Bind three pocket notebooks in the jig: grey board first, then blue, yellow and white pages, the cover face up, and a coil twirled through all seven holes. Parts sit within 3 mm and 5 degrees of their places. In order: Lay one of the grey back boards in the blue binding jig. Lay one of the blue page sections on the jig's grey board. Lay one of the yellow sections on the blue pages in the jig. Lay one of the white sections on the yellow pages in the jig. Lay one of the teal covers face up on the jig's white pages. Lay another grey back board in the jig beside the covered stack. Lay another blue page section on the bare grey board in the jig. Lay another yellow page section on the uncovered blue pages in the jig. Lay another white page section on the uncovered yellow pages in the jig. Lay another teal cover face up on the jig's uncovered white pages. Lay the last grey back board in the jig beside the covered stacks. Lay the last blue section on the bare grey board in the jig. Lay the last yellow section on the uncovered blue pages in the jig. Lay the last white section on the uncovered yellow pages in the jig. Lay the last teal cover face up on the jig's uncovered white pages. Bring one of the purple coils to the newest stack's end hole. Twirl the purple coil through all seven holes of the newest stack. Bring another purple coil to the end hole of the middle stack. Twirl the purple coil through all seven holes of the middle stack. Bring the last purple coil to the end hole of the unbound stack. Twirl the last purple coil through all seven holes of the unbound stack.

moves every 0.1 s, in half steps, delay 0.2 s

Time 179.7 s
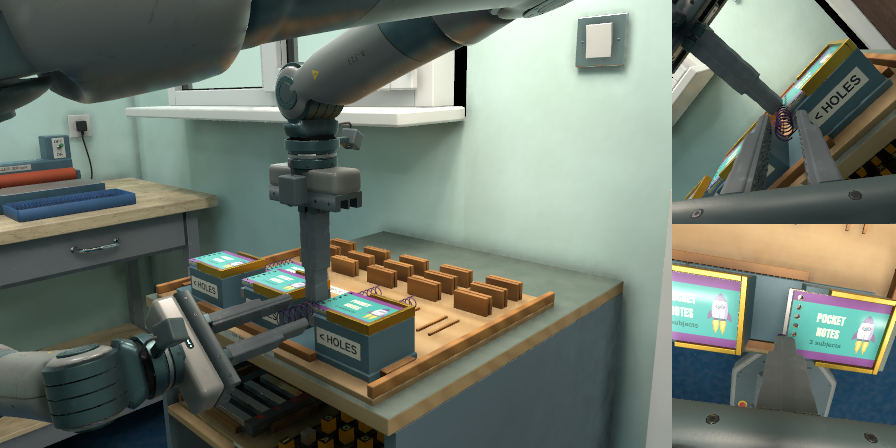C513 R492570436499600500569500428000e540474371 L486572429573500569561545435029e368588429

L500498498386498393500e478514457
L500498498386500393500
L500498498386500393500e479512450
L498500498384500393500
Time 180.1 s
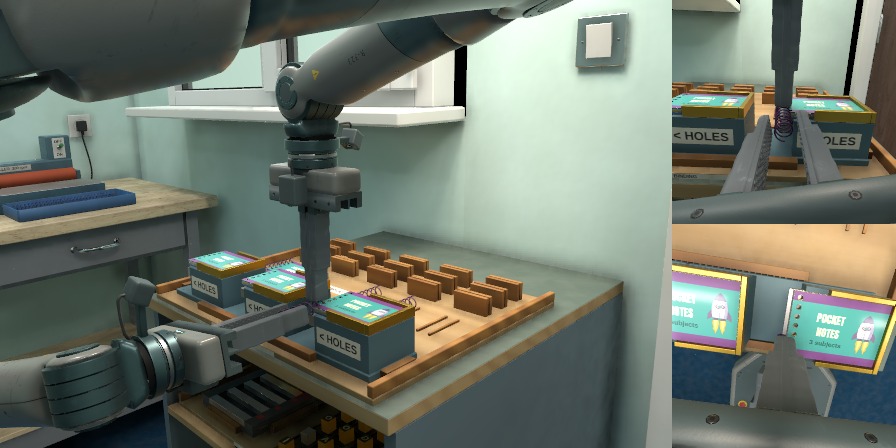C513 R492570436499600500569500428000e540474371 L486572429573500569563461433029e364590421

L498498498384500393500e481512448
L500498498384500393500
L500498498405500410500e486508458
L500500498439500442500
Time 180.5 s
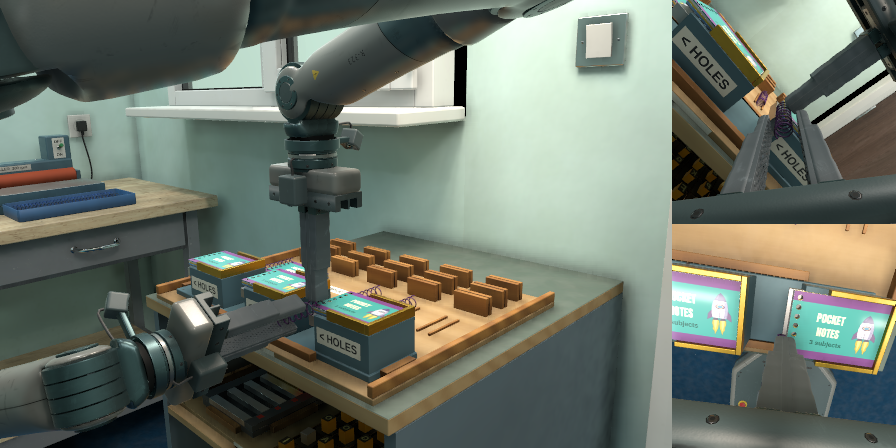C513 R492570436499600500569500428000e540474371 L486572429573500569520404479029e360592412

hold
hold
hold
hold
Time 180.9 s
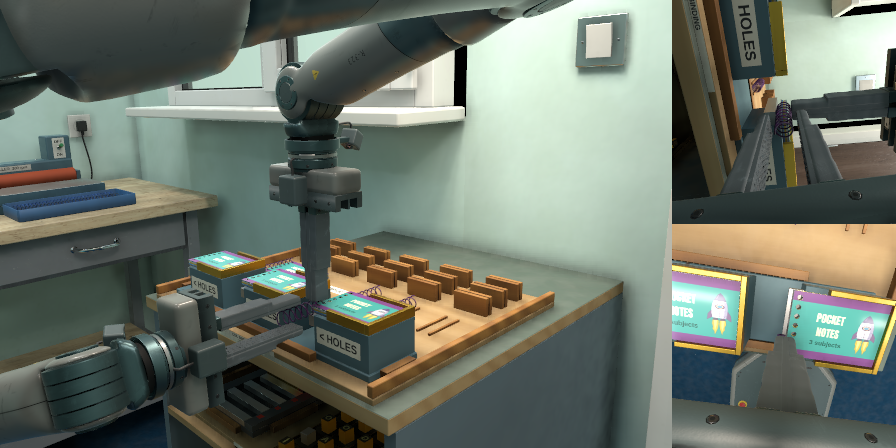C513 R492570436499600500569500428000e540474371 L486572429573500569495400505029e359593408

L500498498500500500489
hold
hold
hold
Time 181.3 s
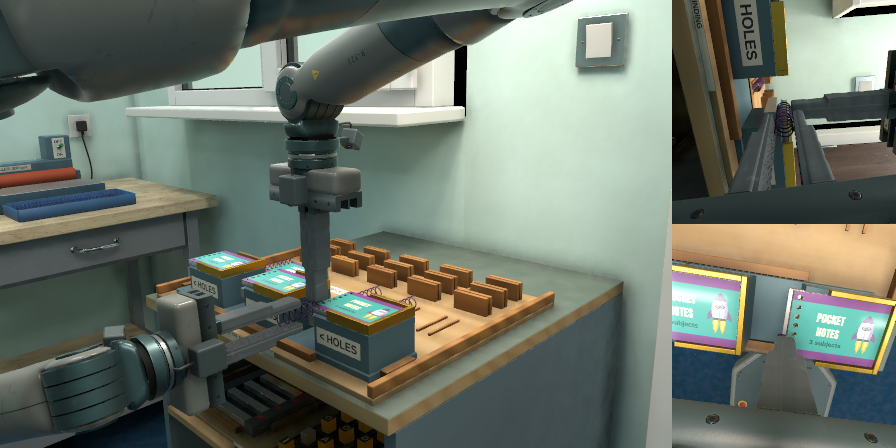C513 R492570436499600500569500428000e540474371 L486572429573500569495400505019e359593408

L500498498503500504500
R500496498 L500498498516500516500
R500492498 L500498500535500534500e509496523
R500490498 L500498500563500558500
L500498500584502579500e519490550
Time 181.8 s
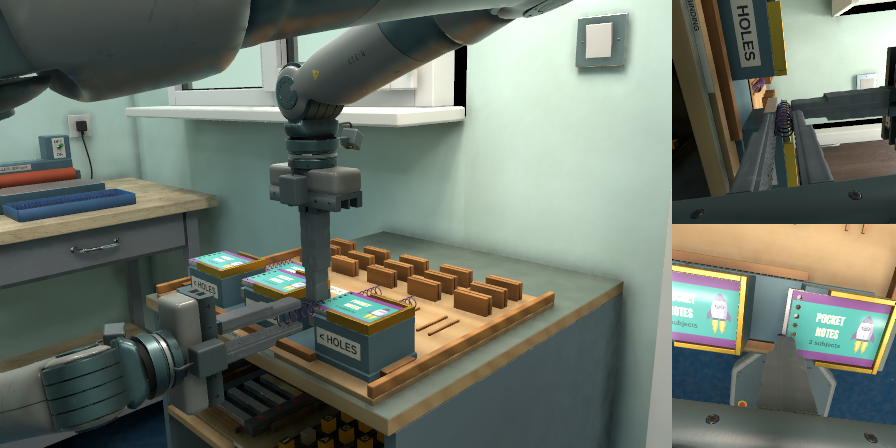C513 R492570435499600500569500428000e540474371 L486572429573500569502400498019e359593409

L500498498600502593500
L500498500605502599500e524488559
L500498500607500600500
L500498500609500600500e530486554
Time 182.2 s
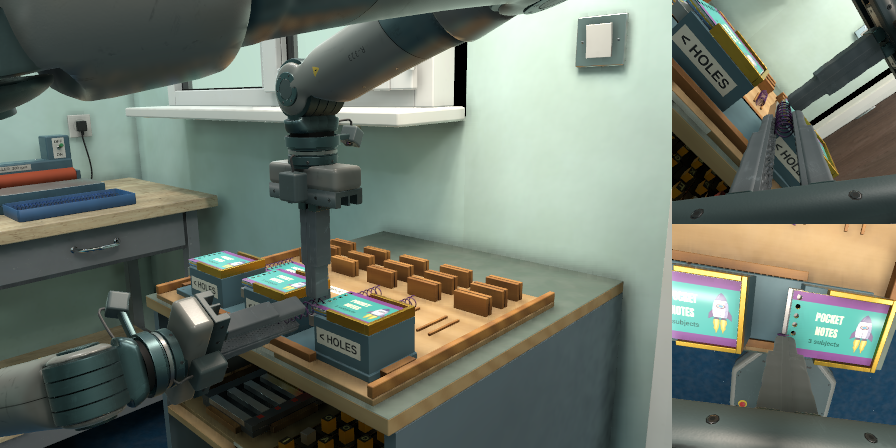C513 R492569435499600500569500428000e540473371 L486572429573501568545424453019e361591417

L500498500609500602500
L500498500609500602500e532484554
L500498500609500602500
L500498500609500600500e533482550
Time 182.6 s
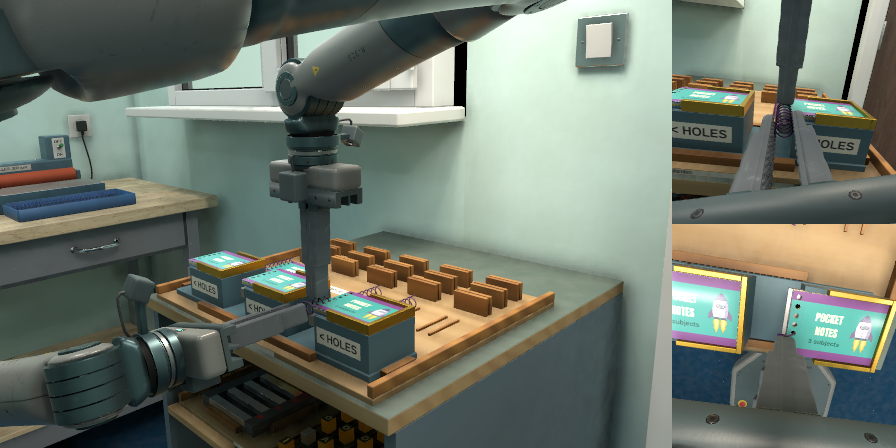C513 R492569436499600500569500428000e540473371 L486572429573501569569495428019e366589425

L500498502609500600500
L500498502609500600500e535480548
L502498500609500602500
L502498500607500602500e537478545
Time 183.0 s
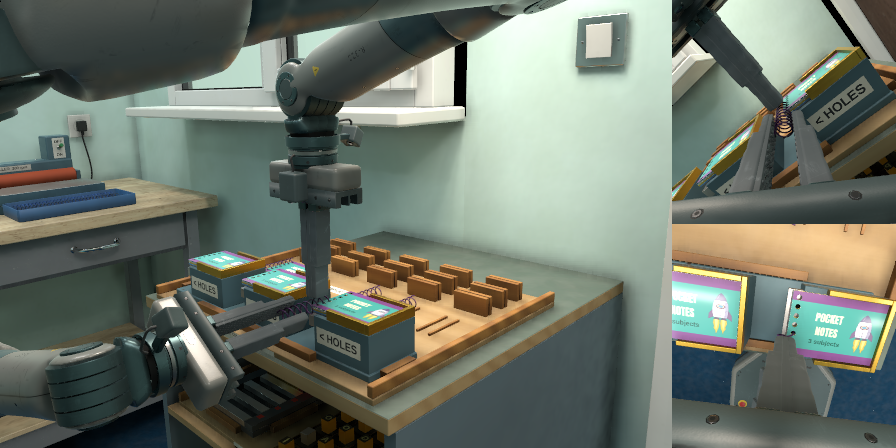C513 R492569436499600500569500428000e540473371 L486572430572500569550570448019e370586432

L502498500607500600500
L500498500609500600500e537476545
L500498500609500600500
L502498500609500600500e539474545
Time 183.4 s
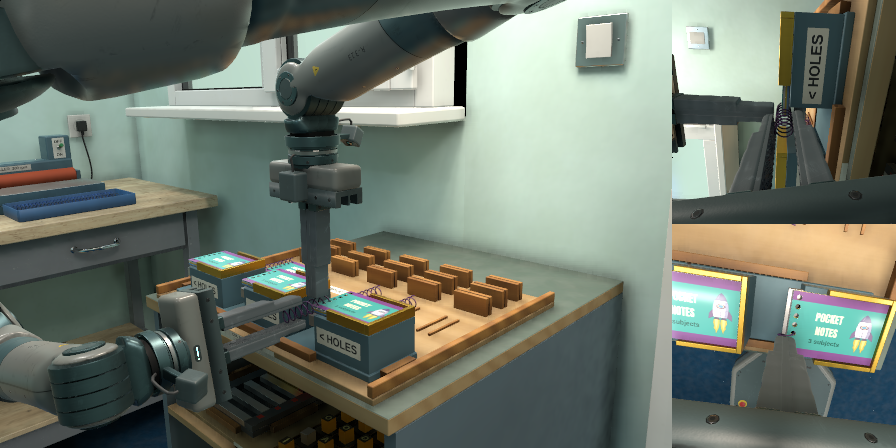C513 R492569436499600500569500428000e540473371 L486572430572500569499600501019e375583439

L502498500609500602500
L502498500609500602500e542470543
L502498498609500602500
L502498498609500600500e544466542
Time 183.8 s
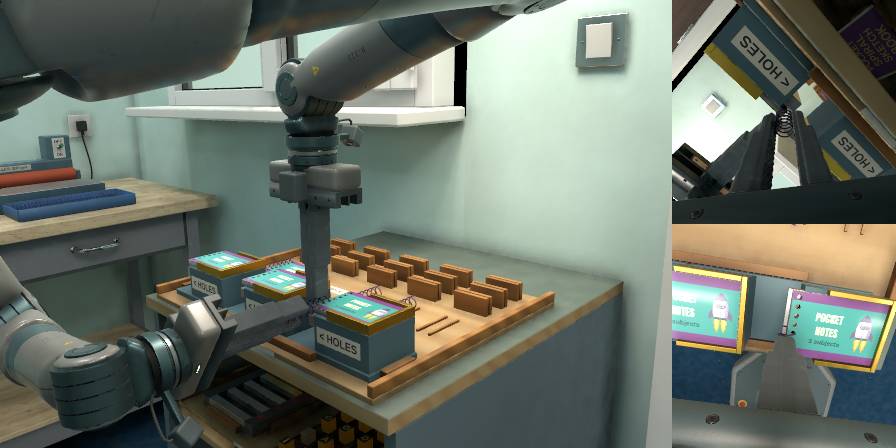C513 R492569436499600500569500428000e540473371 L487572430572499569449567554019e381579446

L502498498609500600500
L502498500609500600500e548464540
L500498500607500600500
L500498500607500602500e552462539
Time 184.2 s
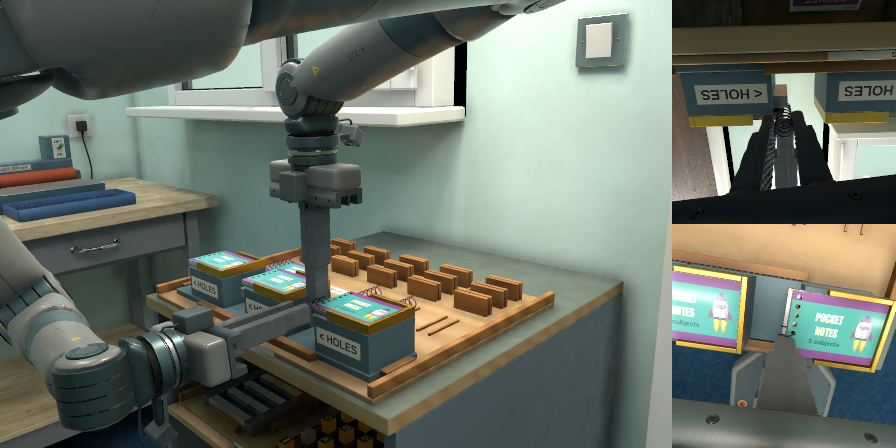C513 R492569436499600500569500428000e540473371 L487572430573499569432492572019e388574452

L500498500607500602500
R500500498 L502498500605500599500
R500506498 L502498500586500581500e533474520
R500510498 L502498498563500560500e511490507
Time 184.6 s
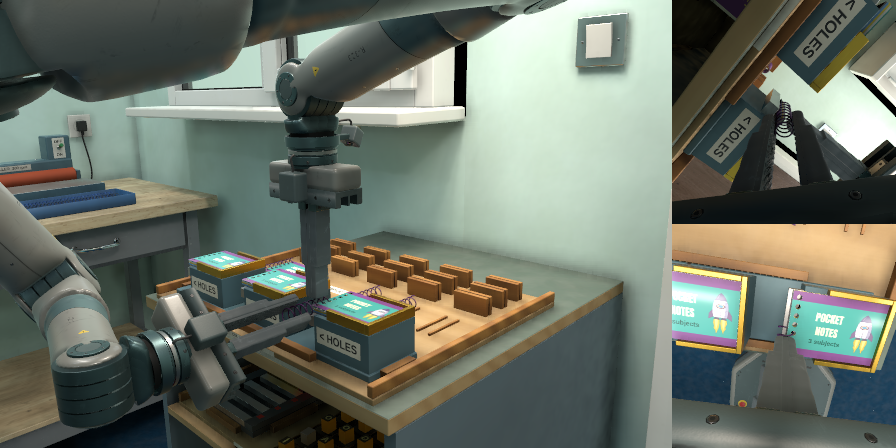C513 R492569436499600500569500428000e540473371 L487572431573500568457422545019e396568457

L500498498537500535500
hold
hold
hold
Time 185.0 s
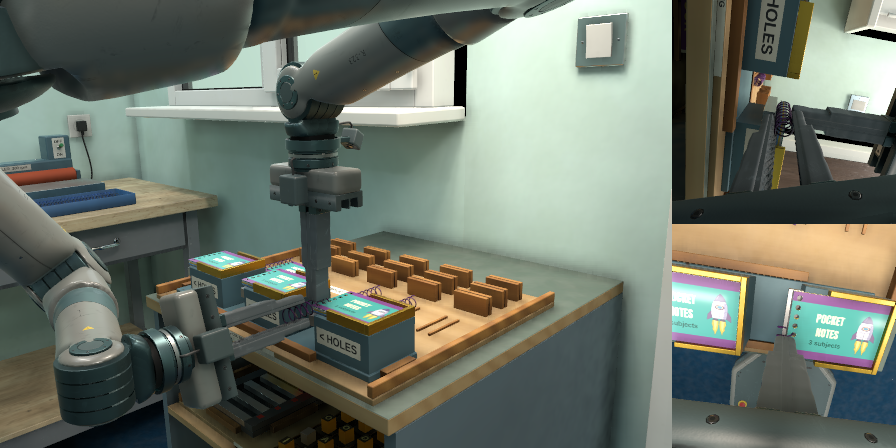C513 R492570436499600500569500428000e540474371 L487572431573500568481404521019e397567458

hold
hold
L500498498500500500510
hold
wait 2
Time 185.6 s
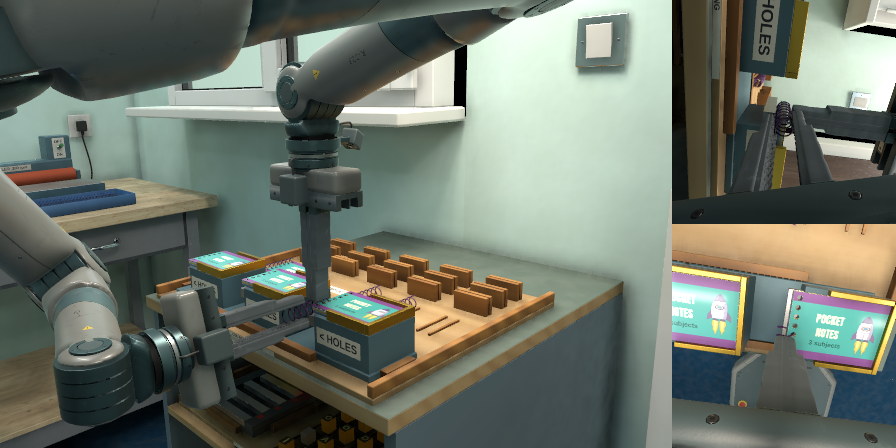C513 R492570436499600500569500428000e540474371 L487572431573500568481404521029e397567458

L500498498481500482500
L500498498447500451500
L498500498416500421500e456532474
L497500496396498403500
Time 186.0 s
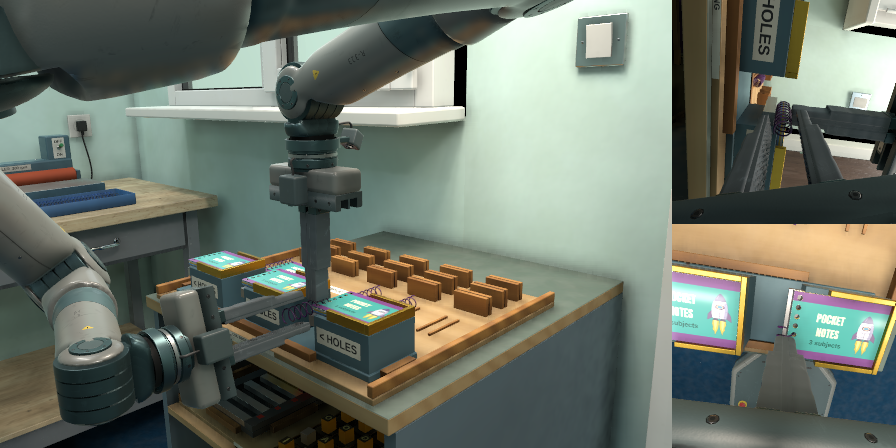C513 R492570436499600500569500428000e540474371 L487572431573500568477406525029e396568457

L497500496389498396500e451536466
L498498498386498395500
L500498498386498393500e453532464
L500498498386498393500
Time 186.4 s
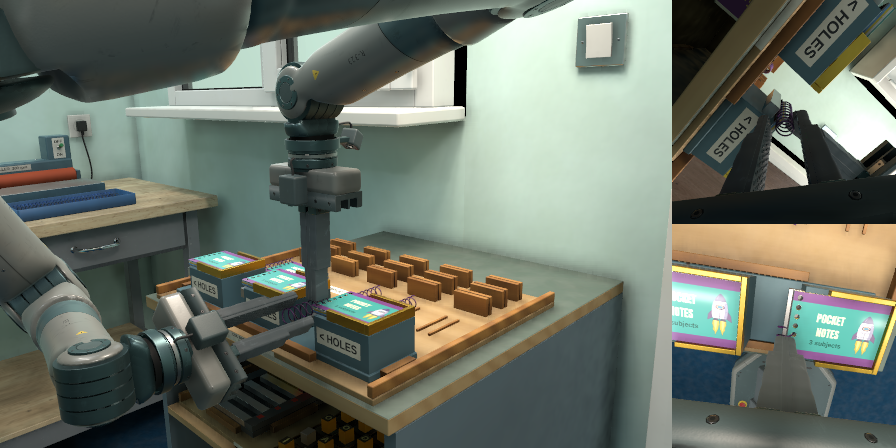C513 R492570436499600500569500428000e540474371 L487572430573501569439455565029e388574452

L500498498386500393500e456530462
L498500498386500393500
L498500498386500393500e461526463
L498500498384500393500
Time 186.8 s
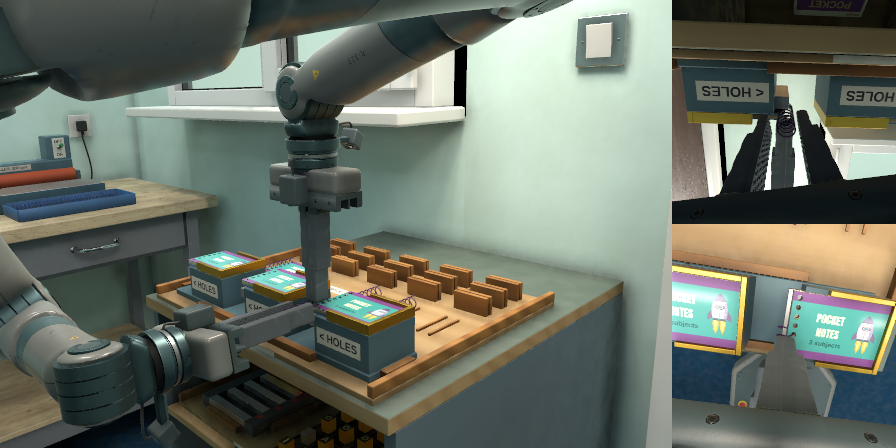C513 R492570436499600500569500428000e540474371 L487572430573500569436539567029e380580445

L499498496384500393500e466522460
L499498496384498393500
L499498496384498395500e470522456
L500500498384498395500
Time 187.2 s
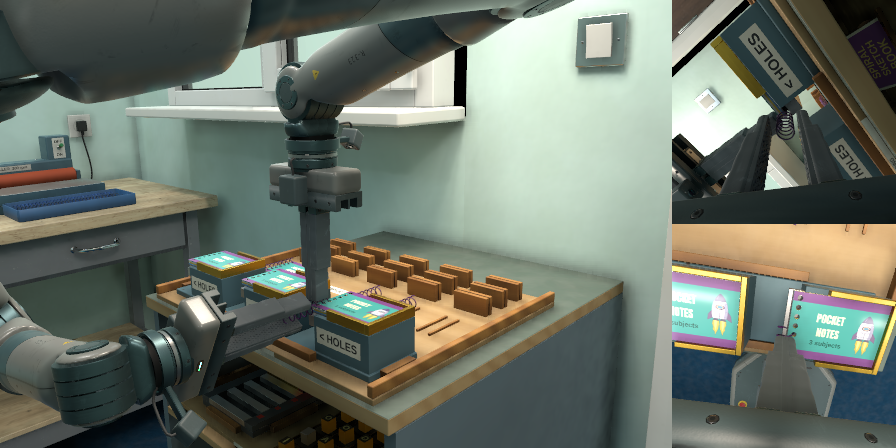C513 R492570436499600500569500428000e540474371 L487572430573500568479595521029e374584438

L500500498386500393500e470518458
L500500498386500393500
L497498496386500393500e472516455
L497498496384500393500
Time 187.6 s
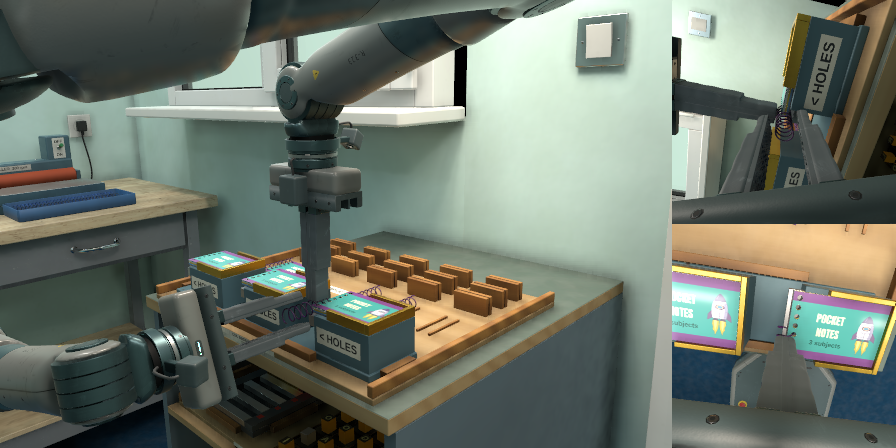C513 R492570436499600500569500428000e540474371 L487572430573501569536585461029e369587430

L497498496384498393500e475516449
L500500498384498393500
L500498498386500395500e477514449
L500498498386500393500e476514447
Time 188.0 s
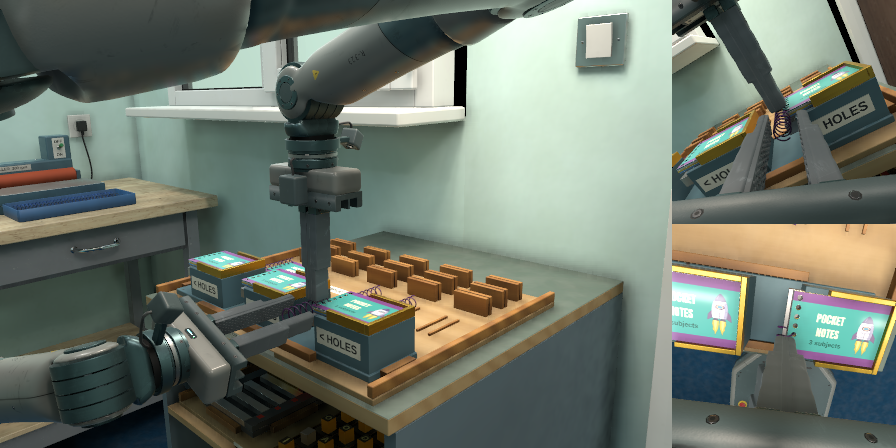C513 R492570436499600500569500428000e540474371 L487572430573500568568514428029e365590422

L498498498386500393500
L498498498384500393500e480512442
L498500498384500393500e482512442
L500498498386500393500e484510442
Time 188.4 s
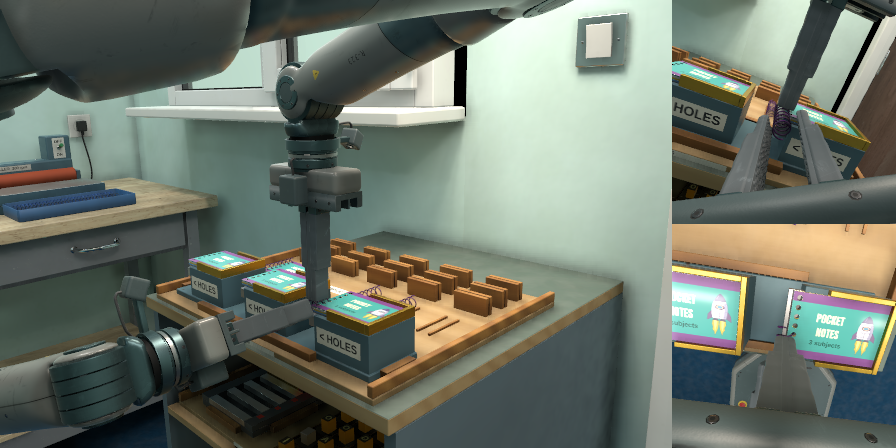C513 R492570436499600500569500428000e540474371 L487572430573500568551433446029e361592412

L500500498405500410500
L500500498439500442500
L498498498470500472500
L500498498
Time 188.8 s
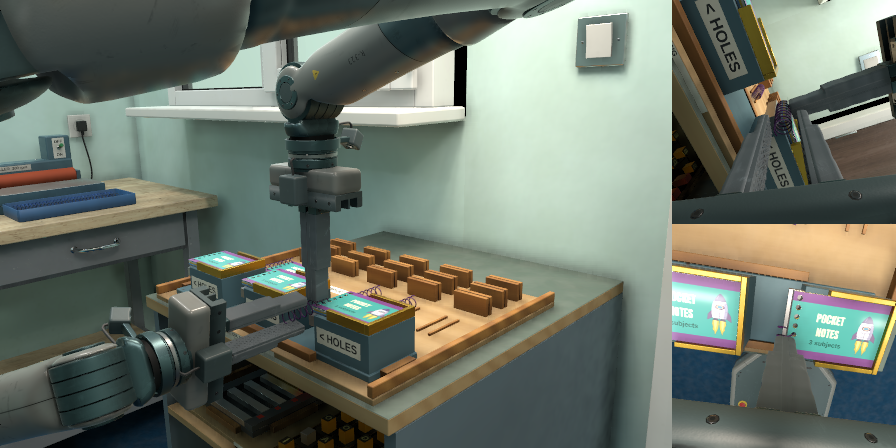C513 R492570436499600500569500428000e540474371 L487572430573500568502400497029e358594404

hold
hold
L500498498500500500489
hold
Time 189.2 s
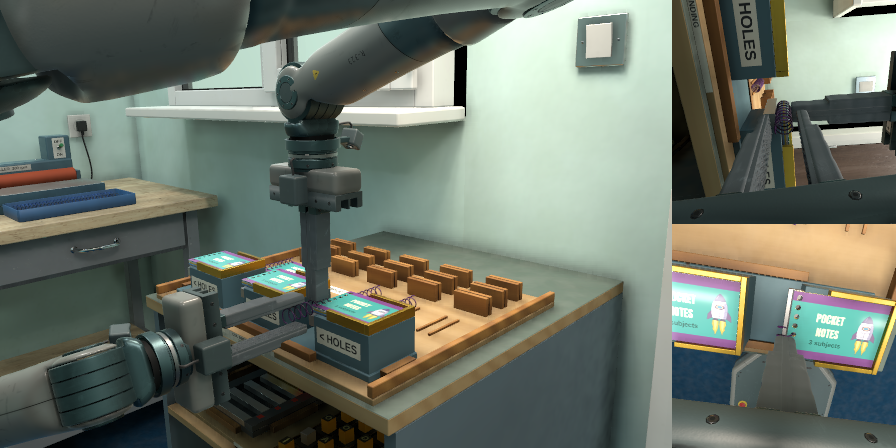C513 R492570436499600500569500428000e540474371 L487572430573500568495400505029e358594403

hold
hold
L498498498505500503500
R500496498 L500498498518500516500e506498517
R500492498 L500500498537500533500
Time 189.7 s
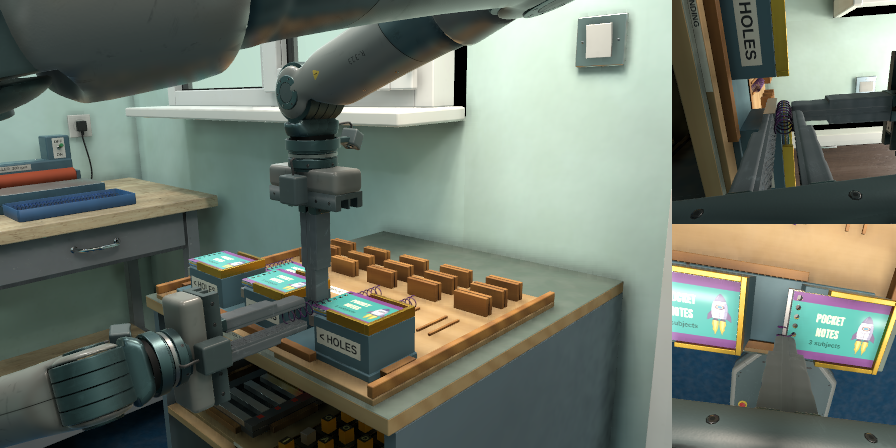C513 R492570436499600500569500428000e540474371 L487572430573500568495400505020e358594403

R498490498 L500500498563500558500e514494540
L500500498586500579500
L500500498600500593500e520490556
L500500500607500598500
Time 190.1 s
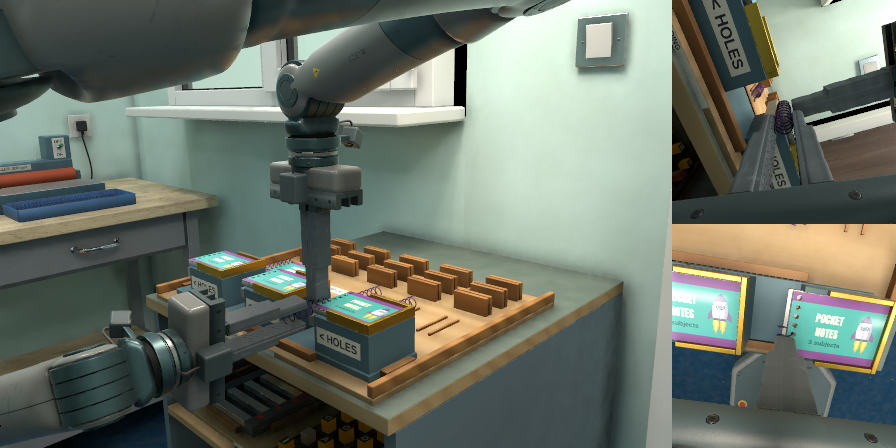C513 R492569436499600500569500428000e540473371 L487572430573500568521405477020e359593408

L500500500607500600500e524488559
L500500500607500600500
L500498500609500600500e526486559
L500500500609500600500
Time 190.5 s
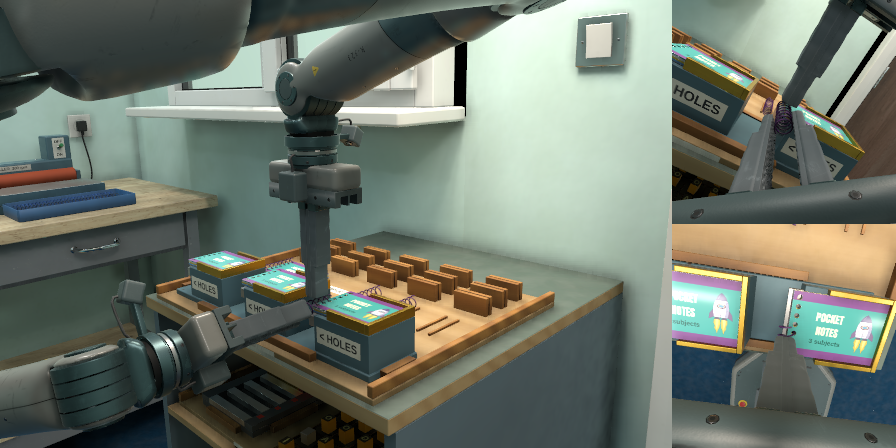C513 R492569436499600500569500428000e540473371 L487572430573500569562456435020e362591417

L498498502609500600500e528484557
L498498502609500600500
L500496502609500600500e530482554
L500498500609500602500
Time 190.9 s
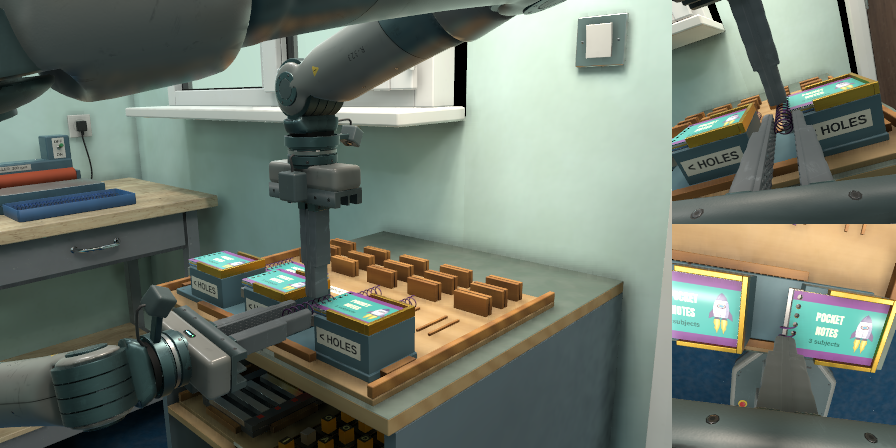C513 R492569436499600500569500428000e540473371 L487572431573500569564535432020e366589425

L500498500609500602500e533480552
L500498500609500602500
L502496500609500600500e535476550
L502496500609500600500
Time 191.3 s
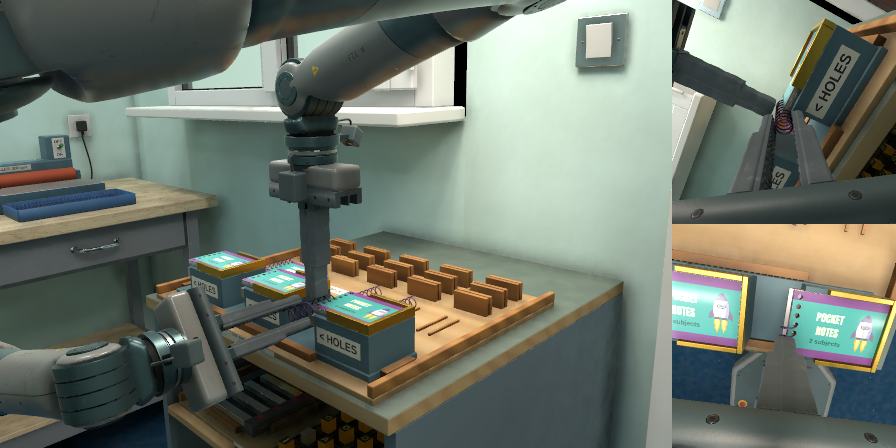C513 R492569436499600500569500428000e540473371 L487572431573500569526593472020e370586433

L502496500609500600500e539474547
L502496500609500600500
L502496500609500600500e541474547
L502496500609500600500
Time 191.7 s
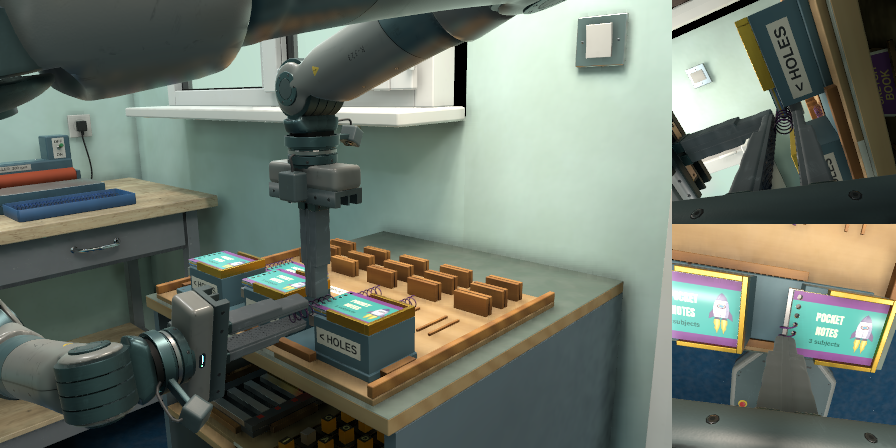C513 R492569436499600500569500428000e540473371 L487572431573500569472591530020e376582440

L502496498609500602500e544472542
L502498498607500602500
L502498498607500602500e548468540
L504498497609500600500
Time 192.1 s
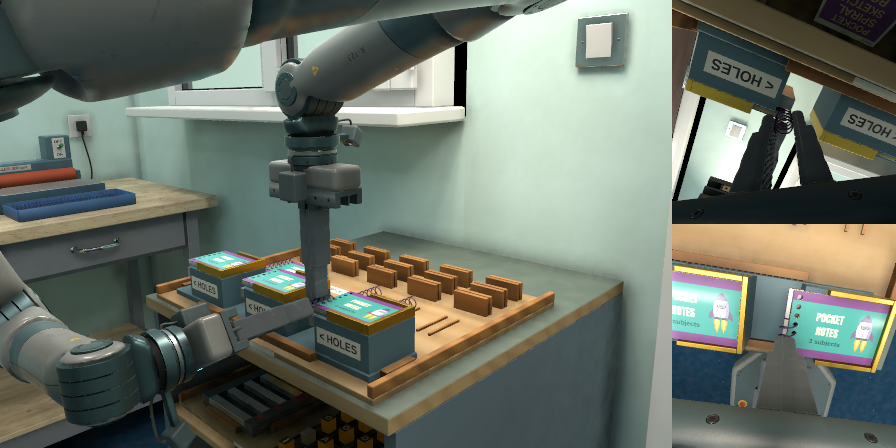C513 R492569436499600500569500428000e540473371 L488572431573500569435532569020e382578447

L504498497609500600500e550466540
L504500497609500600500
R500500498 L502500500609500600500e554462537
R500502498 L502500500605500599500
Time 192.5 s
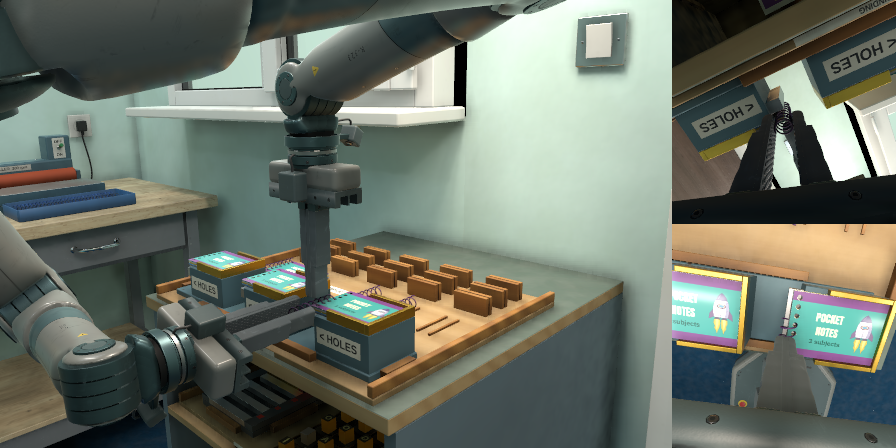C513 R492569436499600500569500428000e540473371 L488572431573500569439453564020e389573453

R500506498 L502498500586500581500
R499508496 L502498498563500560500
R499506496 L500498498537500535500
hold
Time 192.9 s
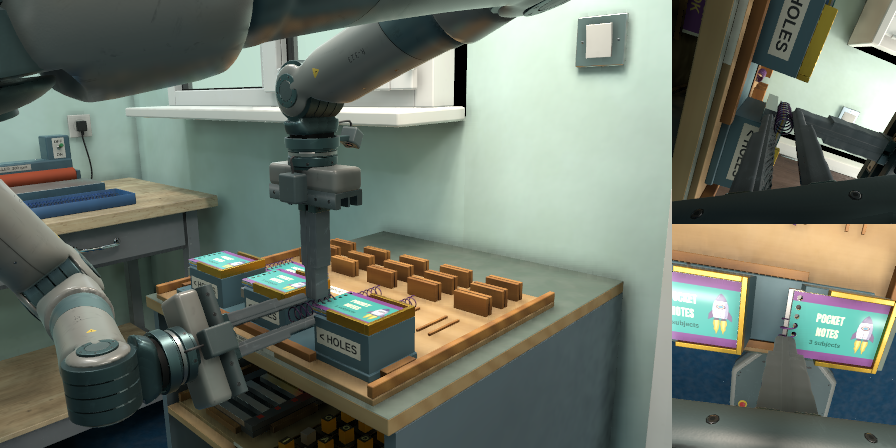C513 R492570436499600500569500428000e540474371 L489572432573500569474407527020e396569457

hold
L500498498
hold
hold
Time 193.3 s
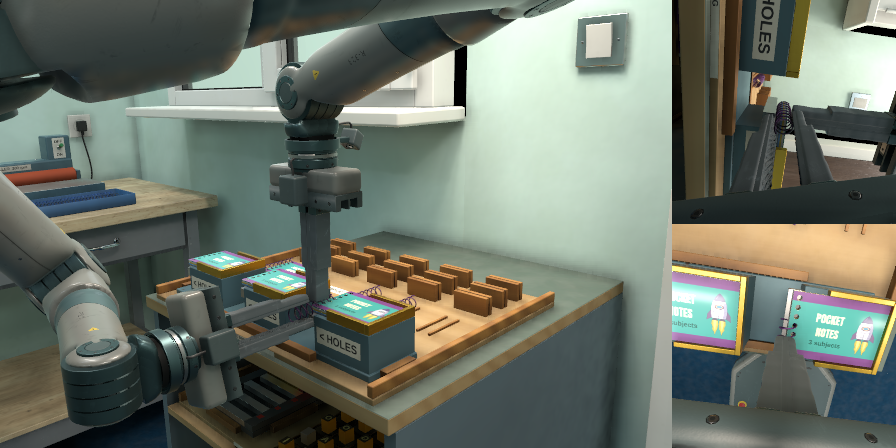C513 R492570435500600500569500428000e540474371 L489572431573500569481404520020e397568458

L500498498500500500509
hold
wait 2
L500498498481500482500
L497498496447500451500e476516487
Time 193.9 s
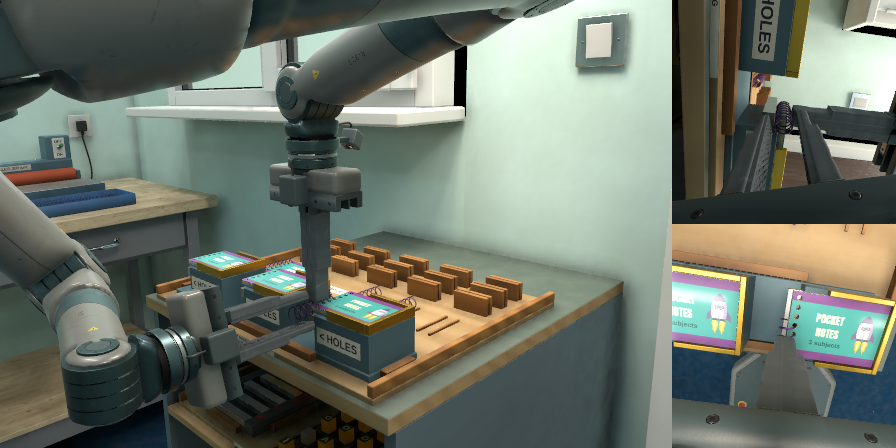C513 R493570435500600500569500428000e540474371 L489572431573500569481404520029e397568458

L497500496414500421500
L497498496396500403500e451534470
L497500496389500396500
L498498498386500395500e451534466
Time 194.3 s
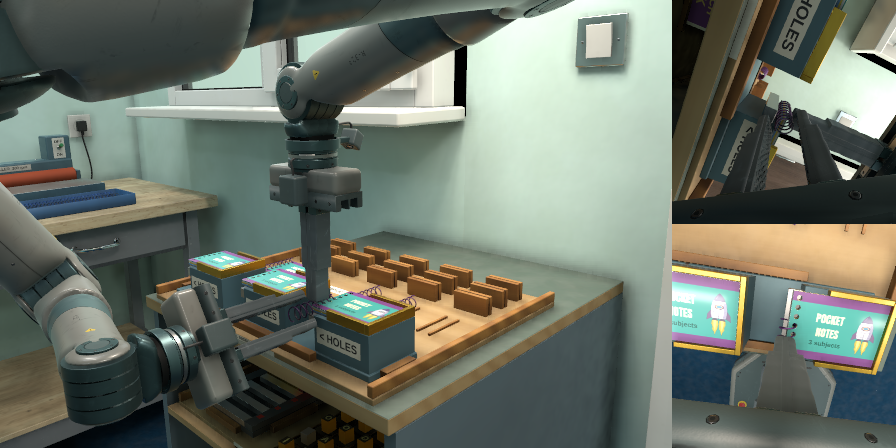C513 R492570435500600500569500428000e540474371 L489572431573501569452429552029e392572454

L496498499386498393500
L496498499386498393500e455530464
L495498497386498393500
L497498496386500393500e458526461
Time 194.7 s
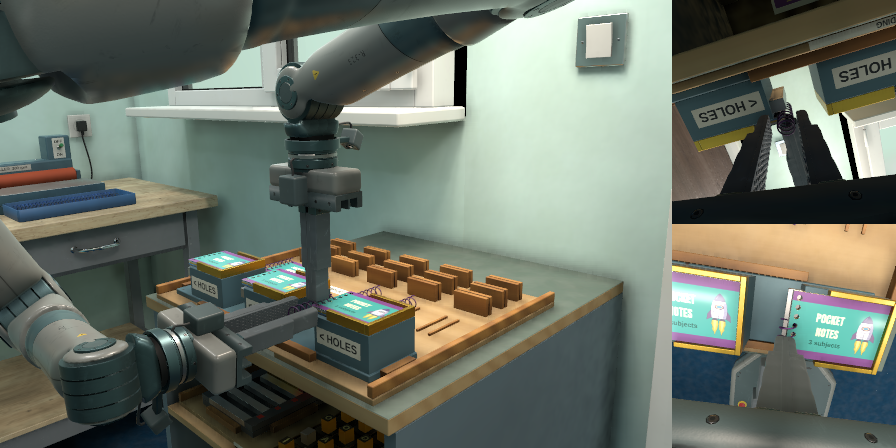C513 R492570435500600500569500428000e540474371 L488572431573501569431507572029e384578448

L497498496386500393500
L498498498386500393500e462524461
L498500498386500393500
L498498498386500393500e466522458
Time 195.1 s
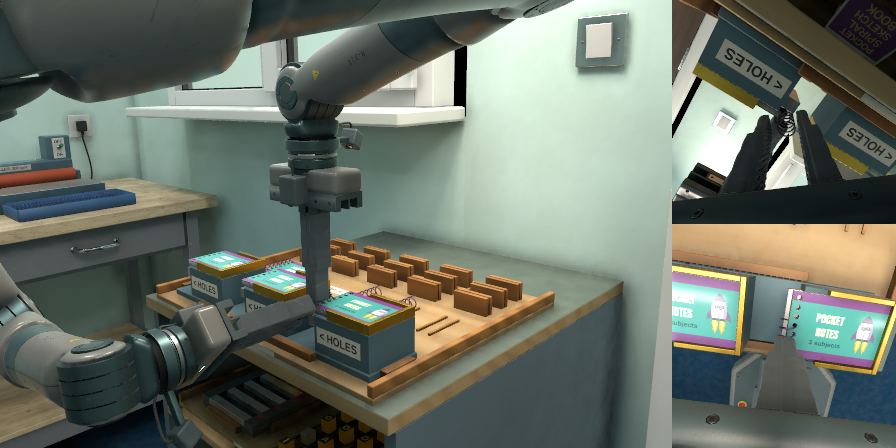C513 R492570435500600500569500428000e540474371 L488572431573500569459581543029e377582441

L497498496384500393500
L497498496384500393500e470520456
L497498496384500393500
L497498496386498393500e471518454
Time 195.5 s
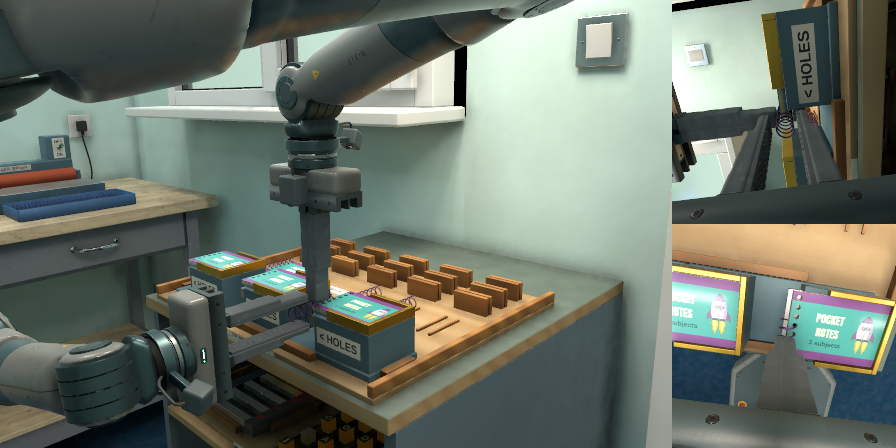C513 R492570435500600500569500428000e540474371 L488572431573500568516597483029e371586434

L497498496386500393500
L495498497386500393500e473518451
L495500497384500395500
L495498497384500395500e477516449
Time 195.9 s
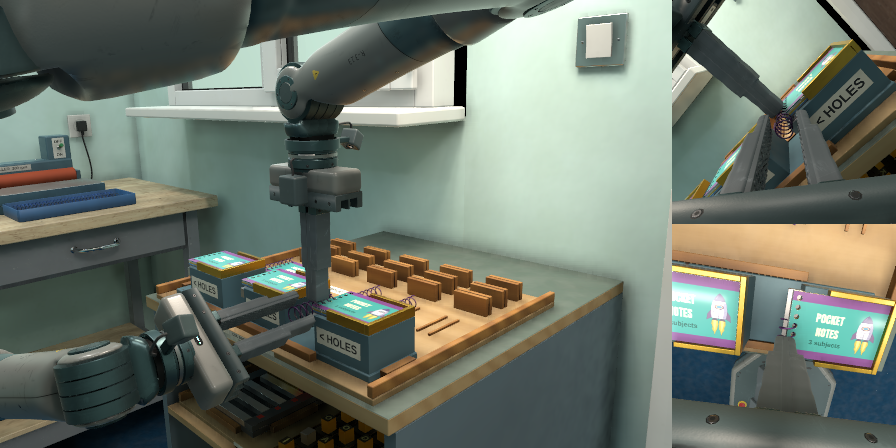C513 R493570435500600500569500428000e540474371 L488572431573500569562545435029e367589426

L498498498384500393500
L498498498386500393500e478512446
L498500498386500393500e478512444
L497498496386500393500e480512444
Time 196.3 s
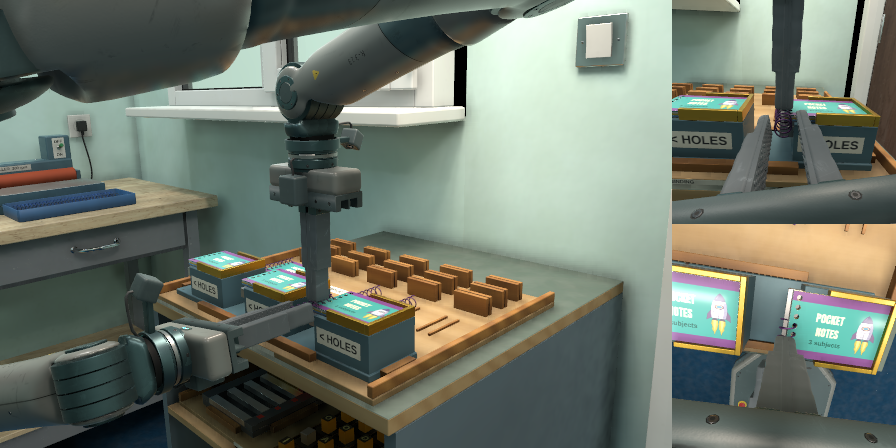C513 R493570435500600500569500428000e540474371 L487572431573500569563461433029e362591417

L497500496384500393500e482510442
L497498496384500393500
L498498498405500410500e487508447
L498498498437500442500
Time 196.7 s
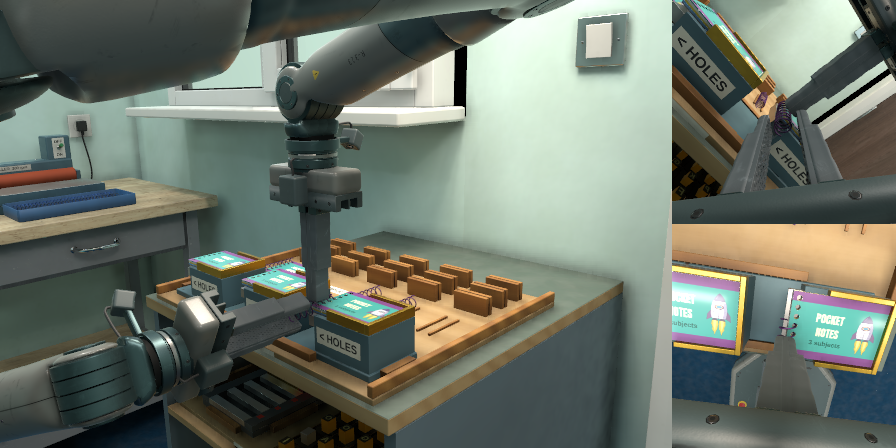C513 R493570435500600500569500428000e540474371 L487572430573500569520404479029e359593407

hold
hold
hold
hold
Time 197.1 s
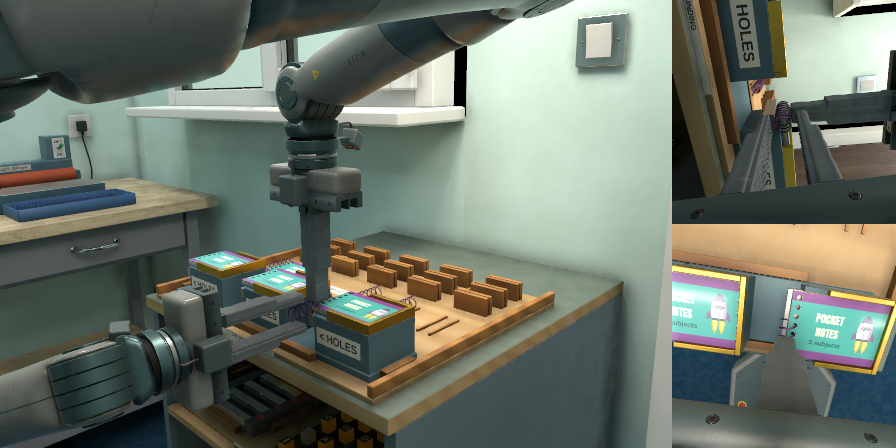C513 R493570435500600500569500428000e540474371 L487572430573500569495400505029e358594403

L498500498500500500489
hold
hold
hold
L500498498504500501500
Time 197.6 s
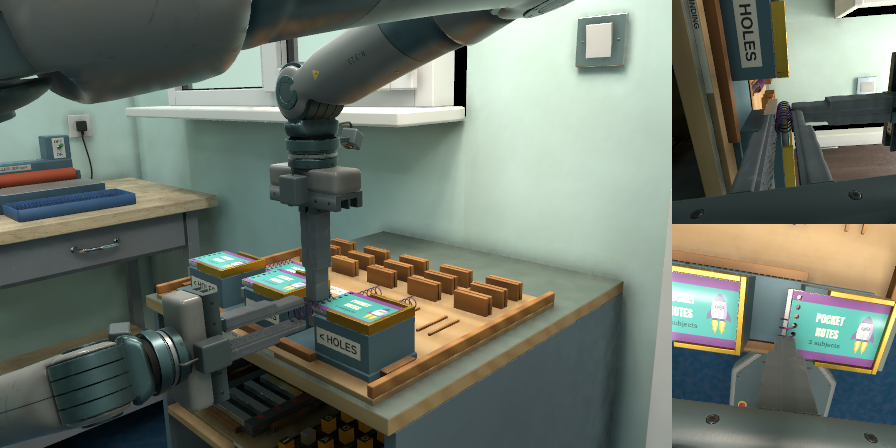C513 R492570435500600500569500428000e540474371 L487572430573500569495400506019e358594403

R500496498 L500498498518498516500
R498492498 L500498498539498533500e511498521
R498490498 L502498498565498558500
L502498500585498577500e517492550
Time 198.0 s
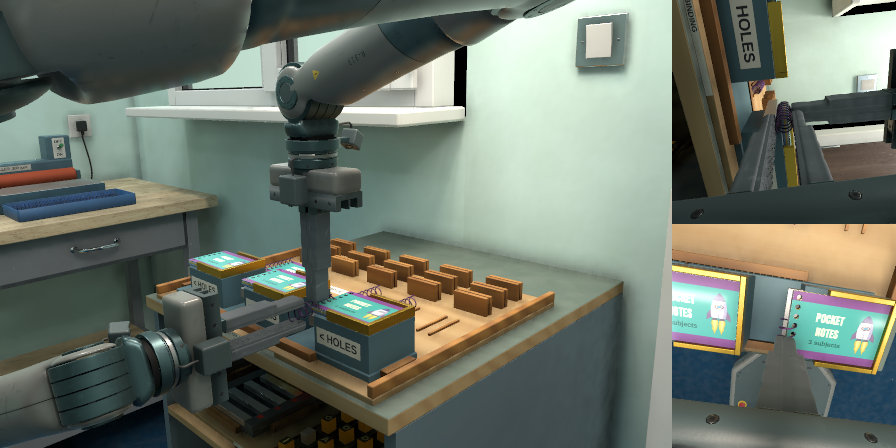C513 R492570435499600500569500428000e540474371 L487572430572500569502400498019e358594403

L502498500599498591500
L502498500606498596500e520490558
L500500500609498600500
R500498498 L500498500609500600500e519486562
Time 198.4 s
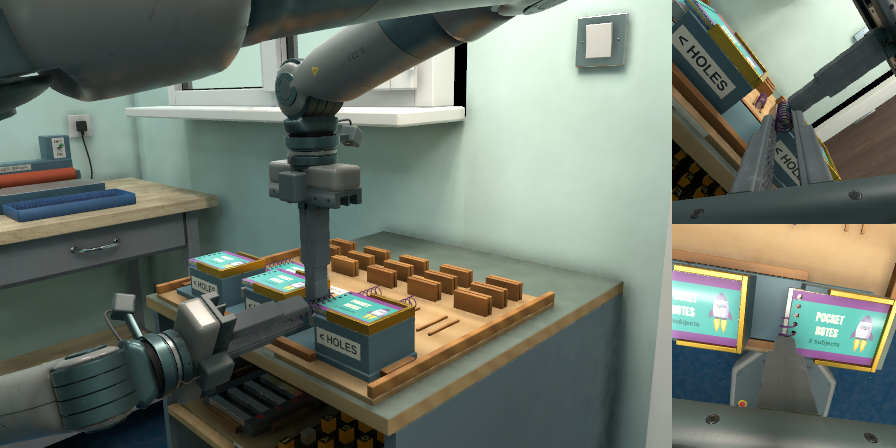C513 R492569435499600500569500428000e540473371 L487572430572498569544424452019e361593411

L500498500609500600500
L500498500609500600500e521482562
L502500500609500600500
L502500500609500602500e524482557
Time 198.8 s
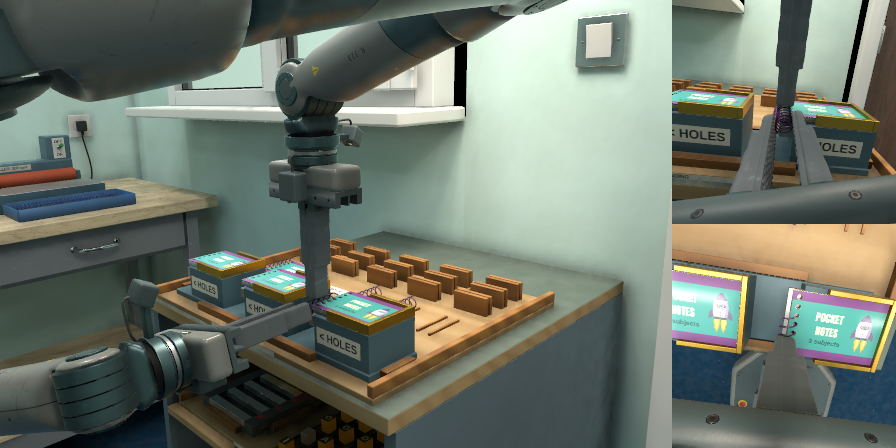C513 R492569436499600500569500428000e540473371 L487572431573498568568495427019e363590420

L502498498607500602500
L500498500607500600500e528480555
L500498500609500600500
L500498500609500600500e532478554
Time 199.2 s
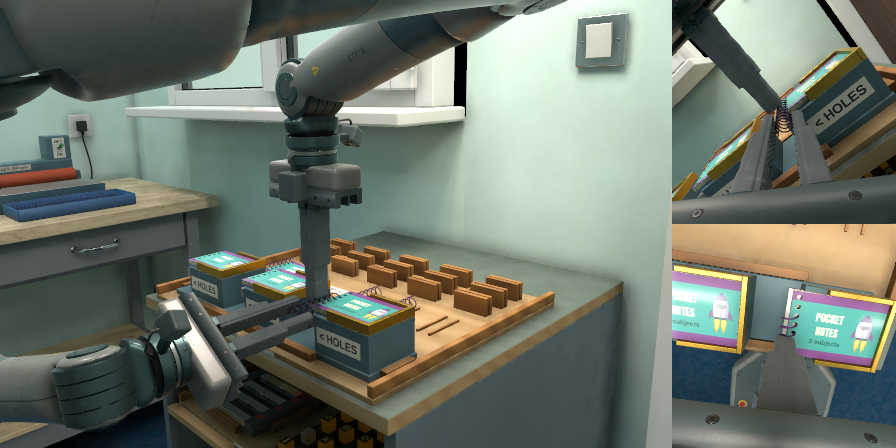C513 R492569436499600500569500428000e540473371 L487572431574499567549569447019e366588428

L502498500609500600500
L502498500609500600500e537478549
L502498500609500602500
L500498500609500602500e543476547
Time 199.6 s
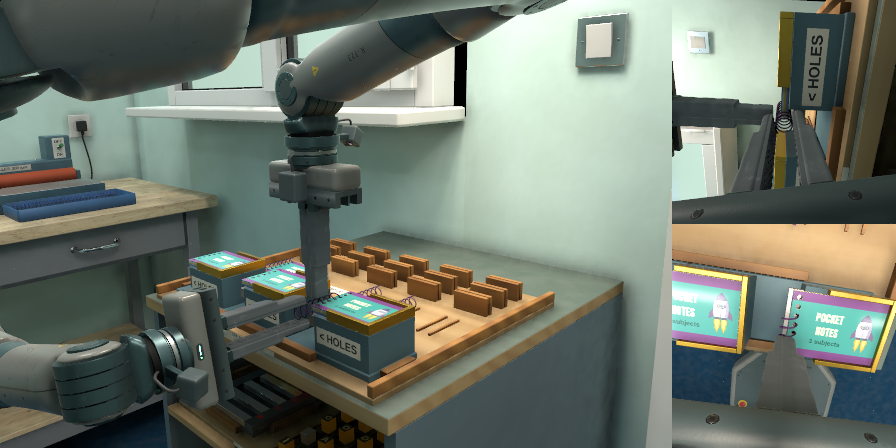C513 R492569436499600500569500428000e540473371 L488572431574500567499600501019e371585436

L500498500609500602500
L500498500609500600500e545474544
L502498500609500600500
L502498500609500600500e550472540
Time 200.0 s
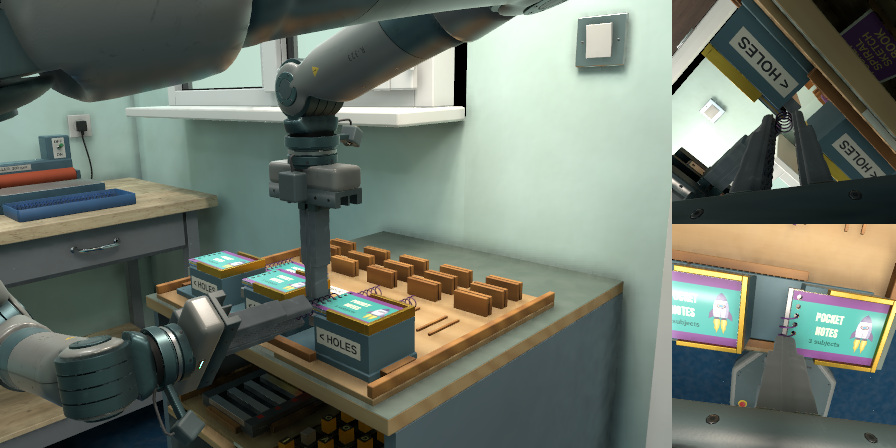C513 R492569436499600500569500428000e540473371 L488572431573502568449567554019e377581443

L502498500607500602500
L502498500607500602500e552468537
L502498500607500602500
L500498500609500600500e554466537
